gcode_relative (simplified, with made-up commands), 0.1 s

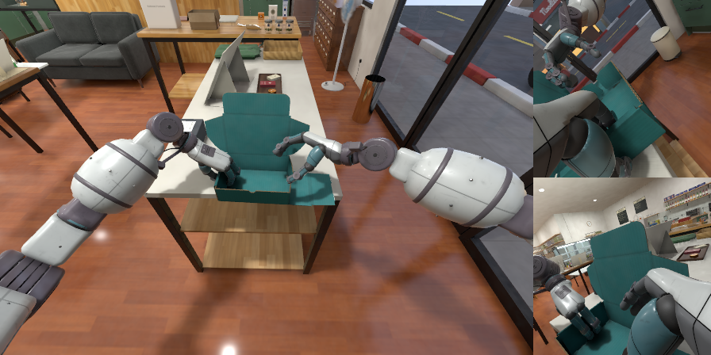R 691 -59 929, -15 78 -61, 93 32 18, 87, tips 22 4 154, 30 111 155, 6 113 154. L 720 152 825, 17 -7 -98, 10 99 -5, 13, tips 22 -44 151, 30 -77 154, 6 -77 153. Base. Head 0 47. Camera 222 0 1372, 68 0 -73, 0 -100 0

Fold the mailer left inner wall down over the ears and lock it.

T1 G91 G1 X2.3 Y1.7 Z0.1 A-2.6 B-3.1 C0.8 S84.0
T1 M100 (thumb) 0.4 2.8 -0.3
T1 M100 (index) 0.0 -2.9 -0.3
T1 M100 (middle) 0.0 -2.2 0.0
T2 G91 G1 X0.0 Y0.0 Z0.0 A0.0 B0.0 C0.0 S0.0
T2 M100 (thumb) 0.0 -1.7 -0.5
T2 M100 (index) -0.4 0.9 -0.3
